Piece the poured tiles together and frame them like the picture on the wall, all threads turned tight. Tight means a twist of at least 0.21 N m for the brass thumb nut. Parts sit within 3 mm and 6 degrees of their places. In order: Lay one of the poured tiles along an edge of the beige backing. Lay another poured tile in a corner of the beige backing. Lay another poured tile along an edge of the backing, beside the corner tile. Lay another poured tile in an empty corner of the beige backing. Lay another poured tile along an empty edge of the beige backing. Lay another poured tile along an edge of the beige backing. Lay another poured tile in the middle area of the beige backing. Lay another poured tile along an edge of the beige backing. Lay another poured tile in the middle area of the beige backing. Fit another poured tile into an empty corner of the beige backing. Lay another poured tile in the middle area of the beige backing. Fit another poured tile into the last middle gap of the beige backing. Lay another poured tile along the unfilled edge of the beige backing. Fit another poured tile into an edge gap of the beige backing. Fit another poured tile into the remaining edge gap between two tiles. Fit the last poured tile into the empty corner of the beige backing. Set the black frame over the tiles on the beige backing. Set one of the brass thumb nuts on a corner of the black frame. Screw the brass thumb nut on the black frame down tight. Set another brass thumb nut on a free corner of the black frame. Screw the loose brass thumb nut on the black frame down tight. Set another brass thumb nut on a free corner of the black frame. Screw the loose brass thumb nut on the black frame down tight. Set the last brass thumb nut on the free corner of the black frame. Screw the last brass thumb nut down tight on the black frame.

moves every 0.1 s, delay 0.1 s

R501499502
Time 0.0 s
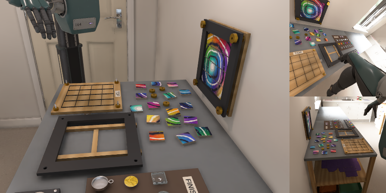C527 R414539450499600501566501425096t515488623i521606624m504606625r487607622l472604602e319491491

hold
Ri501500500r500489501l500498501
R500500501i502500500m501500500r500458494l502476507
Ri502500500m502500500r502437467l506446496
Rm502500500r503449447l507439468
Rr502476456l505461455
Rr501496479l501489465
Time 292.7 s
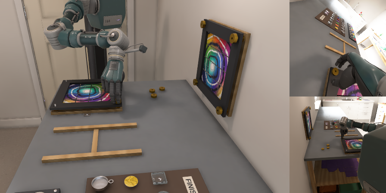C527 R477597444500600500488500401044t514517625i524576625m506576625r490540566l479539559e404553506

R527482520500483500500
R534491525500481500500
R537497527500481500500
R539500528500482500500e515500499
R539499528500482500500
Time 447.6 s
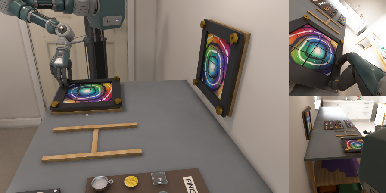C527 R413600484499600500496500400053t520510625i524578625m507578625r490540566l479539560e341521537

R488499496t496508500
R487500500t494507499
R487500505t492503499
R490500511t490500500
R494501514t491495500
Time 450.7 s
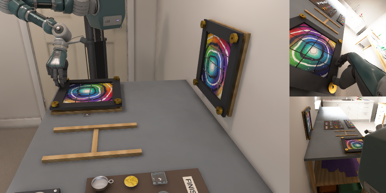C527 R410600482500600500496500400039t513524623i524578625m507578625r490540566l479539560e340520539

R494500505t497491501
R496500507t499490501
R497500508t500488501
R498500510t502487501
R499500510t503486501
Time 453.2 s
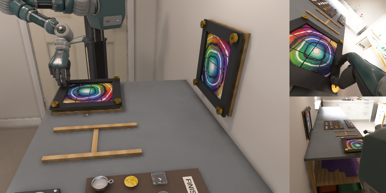C527 R412600483500600500496500400040t518523624i524578625m507578625r490540566l479539560e341520538

R492500500t492496500
R493500501t494494500
R493500503t495492500
R493500505t497491500
R494500507t497490501
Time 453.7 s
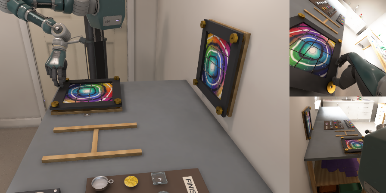C527 R409600482500600500496500400040t512523623i524578625m507578625r490540566l479539560e340519539

R496500508t498488501
R497500510t499487501
R498501511t501485501
R500501511t503484501
R503501510t504484501
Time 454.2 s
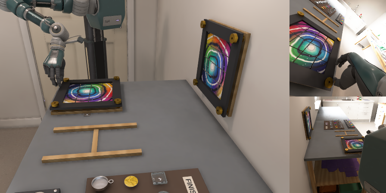C527 R406600484499600499496499400041t510522623i524578625m507578625r490540566l479539560e339517542

R505501510t505482501
R506501511t507481501
R508501511t509480501
R510501510t511479501
R501499501500500500500t513478501
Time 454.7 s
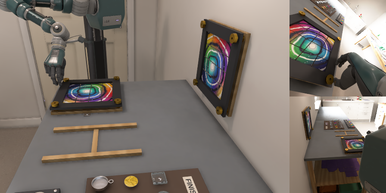C527 R407600486499600499496499400041t507522623i524578625m507578625r490540566l479539560e338517542

Rt516477501
Rt517478500
Rt515489499
Rt510500500
Rt504506501
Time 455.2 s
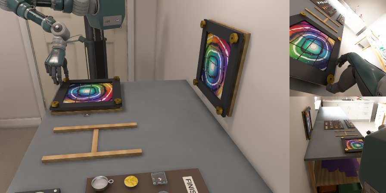C527 R407599486499600499497499400065t524498623i524578625m507578625r490540566l479539560e339517542

Rt503509501
Rt498513501
Rt495516501
R495500502t493518500
R488500504t493520500
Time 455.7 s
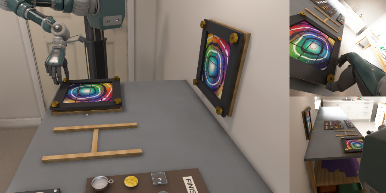C527 R407599486499600500496500400062t524501624i524578625m507578625r490540566l479539560e339517542

R490500509t492522499
R501500515t494507500i500498500m499498500
R512500519t498501500
R517499517t499503500i500495500m500494499r500500499l500500499
R514500511t499500500i500499500m500499500r499500500l500501500
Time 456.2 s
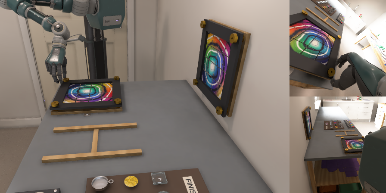C527 R406599492499600499496499400045t516516624i524576625m506576625r490540566l479539560e337515545

Rt499500500i500499500l500500501
Rt500506499i500496499m500497499r500500499l500500499
Rt500501500i500499500m500499500r500500501l500499500
R500499501t500506500i500497500m500497500r500500499l500500499
Rt500502501i500498501m500498501r500500501l500500501
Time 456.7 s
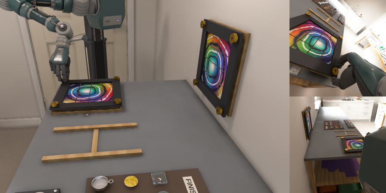C527 R409600494499600499496499400037t515521624i524573625m506573625r490540565l478539559e338516543

R501501501500500499500t500504500i500498500m500498500
R502502501t500499500
R501502501501500499500t500505500i500494500m500495500
Rt500504500i500495500
R501499501500500500500i500495500
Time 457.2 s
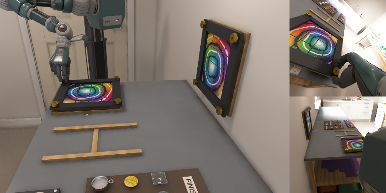C527 R409600494500600500496500400028t515525624i524568626m506569625r490540566l478539560e338516543

Rt500504500i500500499m500495500
Rt500504500i500501500m500495500
Rt500504500m500500499
Rt500508498i499494499m500495498r500500499l501500499
Rt502520493i498488497m500489495r500500497l501500497
R500500501t503529487i498483494m499483492
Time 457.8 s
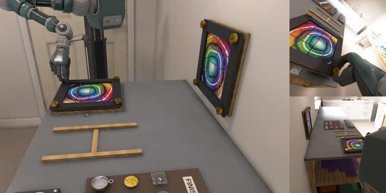C527 R409600494500600500496500400022t515530625i524568626m506567625r490540566l478539560e338516543

Rt502524491i498487496m499486494r500500497l501500497
Rt501519493i499489497m500489496r500500497l501500497
hold
Rr500500497l500500498
Rr500501497l500500498
Rt501521492i498489497m499488495l500500498
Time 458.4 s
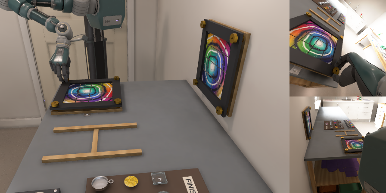C527 R409600494500600500496500400019t516531624i524566625m506565625r490540561l479539555e338516543

Rt501520493m499489496r500501498l500501498
Rr500501498
R501499501500502500500
R501499501500506500500
R501499501500510500500r499501499l500501499
R501499501500512500500
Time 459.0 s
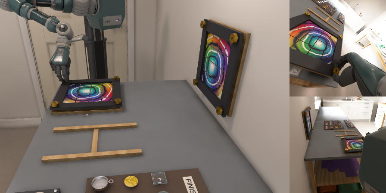C527 R409600494500600500493500400019t515531624i524566625m506565625r490541557l479540552e339517542

R500500501500513500500
R500500501500513500500t504523491i498488496m500487494r500501499l500501500
R500499501500513500500t505526490i498487496m500485494
R500499501500513500500t507528488i497486495m500484493
R500499502500513500500
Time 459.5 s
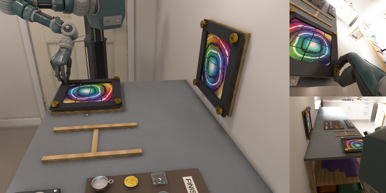C527 R410600494500600500472500404019t512531624i525565625m506565625r490543556l478542551e342520537

R500499502500513500500t509529488
R500499502500513500500
R500499502500513500500
R500500502500512500500
R500499502500509500500
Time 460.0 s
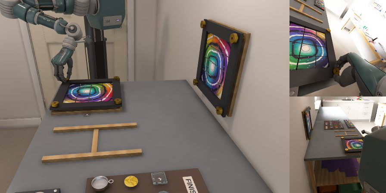C527 R410600494500600500452500412018t512532624i524565625m507565625r490543556l478542551e345524532

R500499502500506500500t511529488
R500499502500505500500
R500499502500505500500
R500500502501504500500
R500500502501504500500t512529487m498483492
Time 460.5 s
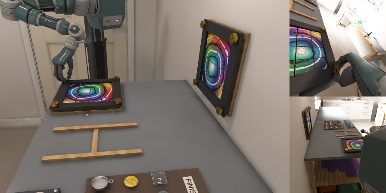C527 R410600494500600499442500418018t511532624i524565625m507566625r490543556l478542551e347526530

R500499502500505500500
R500499502500505500500
R500499502500505500500t513529487i497486495
R500499501500505500500
R501499500500505500500i496483495m501487495
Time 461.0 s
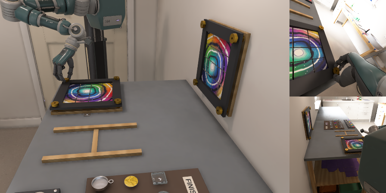C527 R410600494500600500437500422017t513532623i525566625m504563624r490543556l478542551e348527529

R502499499500506500500
R502499499500509500500
R502499499500511499500
R502500499500513499500
R502499499499511500500
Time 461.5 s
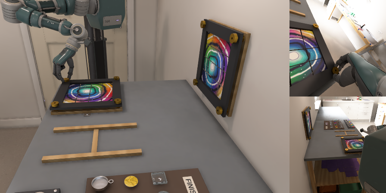C527 R409600494500600500428500431017t514532623i524567625m505561624r490543556l478542551e350528527

R503499499499507500500
hold
Rt514529487i497482494m500489495
hold
R501500501500500500500
hold
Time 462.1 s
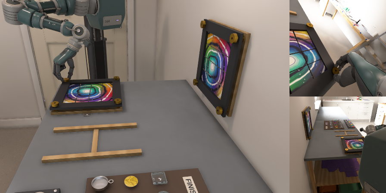C527 R409600494499600500421499438017t512532623i523566625m506562624r490543556l478542551e352530525

hold
R502499499t514528487i498481493m500492496
Rt512528487m500496498
hold
Rt509524490i498483494m500498499
Rt504510497i499493498m500499500
Rt500499500i499500500m500501500
Rt500499500i500501500
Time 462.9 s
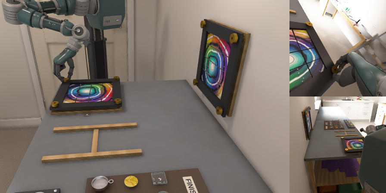C527 R409600495499600500421499438014t515533623i523568625m506557622r490543556l478542551e352530525

Rt501499500i500502500m500502500
Rt502499500i500502500m500503500
Rt502496500i500504500m500506501r500500501
Rt501490500i500505500m501513502r500499502l500500503
Rt501490501i501503500m501515503r500498506l501498505
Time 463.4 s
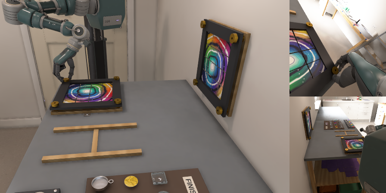C527 R409600495499600500421499438022t515529624i523571626m505561622r490543556l478542551e352530525

Rt500494501i501500500m501512502r500499504l501497504
R501499501500499500500t500499501m500503501r500497504l501498504
R501499501500485500500r500498503l500500503
R501499500500467500500m500497500r500499503
R500499501499455500500r500500502l500500502
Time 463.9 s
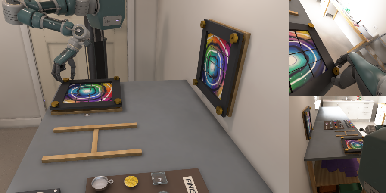C527 R410600494500600500425500433038t516521625i524573626m506574625r490539562l478539557e351529525

R500498501499453500500r500500502
R500498502499466500500r500501502
R499497502500484500500
hold
hold
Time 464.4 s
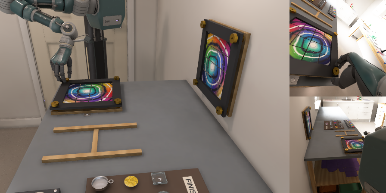C527 R409600494500600500476500403037t516521625i524573626m506572625r490540566l478539559e341519538

hold
hold
R500501501t500502500i500499500
R500502501t500508498i499496499m500497499r500500499
Rt499503500i500497500m500498500r500500501
Rt499505500i500495500m500496500r500500501
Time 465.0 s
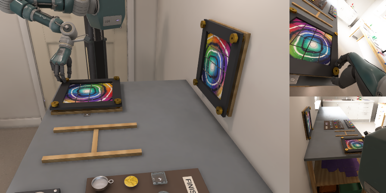C527 R409600494500600500476500403033t516523624i524572625m506572625r490540566l478539559e341519538

Rm500496501
Rt500504500i500495500m500496500
Rt500504500i499500500m500495500r500500499
Rt500504500m500495500
Rt501506499i499495499m500497499
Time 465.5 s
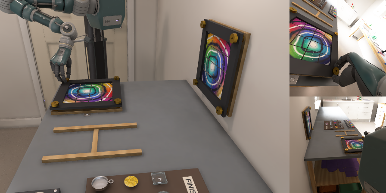C527 R409600494500600500476500403023t515529625i524568626m506566626r490540566l478539559e341519538

Rt502517494i499489497m500493496r500500497l501500498
Rt502522492i499486496m500490495
Rr500500497l501501497
Rt503521492i498486496m499490496r500500497
Rr500500497l501500498
Rr500500497l500500498
Rr500500497l500500498
hold
